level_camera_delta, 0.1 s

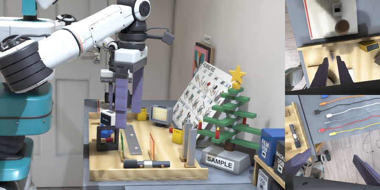R -19 283 947, 0 100 0, -24 0 -97, 128. L -94 467 1651, 0 100 0, 99 0 14, 25. Base. Camera 535, 1 24 97, 100 -5 0

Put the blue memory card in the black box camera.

L499512501 B500500500
